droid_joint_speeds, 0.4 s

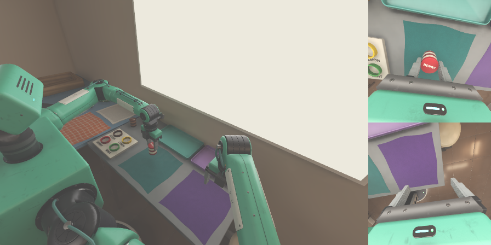R joints 105 79 -87 120 -78 104 -137, 443 -412 196, 0 0 -100, 0 -100 0, 110. L joints 94 23 -91 110 93 -89 87, 491 17 100, 1 0 -100, 0 -100 0, 43. Torso joints 526. Base. Camera 78 -515 725, 64 51 -57, 65 -76 5

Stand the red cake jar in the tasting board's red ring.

[0.00, 0.00, 0.00, -0.01, 0.00, 0.01, 0.00, 0.00, 0.04, 0.74, -0.01, 0.60, 0.02, -0.01, -0.15, 0.66, -0.003, 0.000, 0.000, 0.000]
